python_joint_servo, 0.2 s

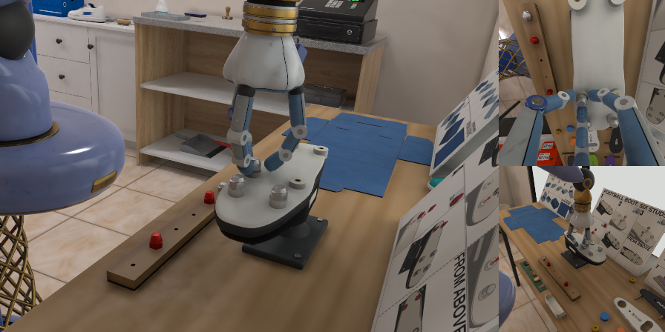R joints -19 26 -30 99 15 59 20, 517 -31 153, -1 0 -100, 81 -58 -1, 23, tips 0 -20 147, 17 10 147, -17 10 147. Torso joints 494. Base. Camera 703 -518 356, -34 86 -38, 91 40 8
arm.servo_j([-0.339, 0.460, -0.524, 1.728, 0.255, 1.033, 0.347])
arm.gripper.move(0.023)
arm.move_thumb(0.000, -0.020, 0.147)
arm.move_index(0.017, 0.010, 0.147)
arm.move_middle(-0.017, 0.010, 0.147)
torso.move(0.494)
base.move(0.000, 0.000, 0.000)

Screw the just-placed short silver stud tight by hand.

arm.servo_j([-0.276, 0.447, -0.444, 1.726, 0.217, 1.029, -0.113])
arm.move_thumb(0.000, -0.019, 0.147)
arm.move_index(0.016, 0.010, 0.147)
